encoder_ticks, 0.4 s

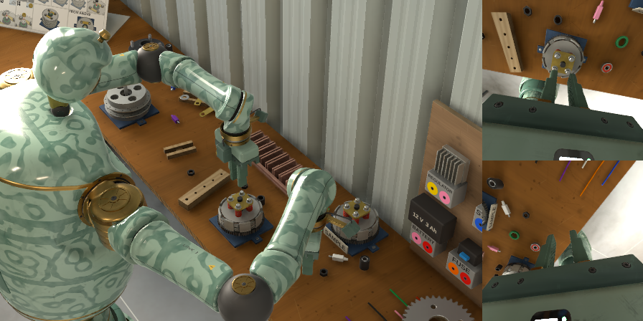R joints 107 82 -96 118 -124 112 44, 401 -403 151, -1 0 -100, -71 -71 0, 26. L joints 98 -5 -85 82 126 -116 -54, 430 -103 155, 0 0 -100, 0 -100 0, 19. Torso joints 287. Base. Camera -287 -1234 1363, 41 64 -65, 82 -57 -4
3268,2982,958,3387,634,3317,2550,26,3161,1986,1081,2981,3486,723,1436,19,287,0,0,2048

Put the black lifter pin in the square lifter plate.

3268,2982,958,3387,634,3317,2550,26,3260,1980,1106,2957,3607,676,1454,59,287,0,0,2048
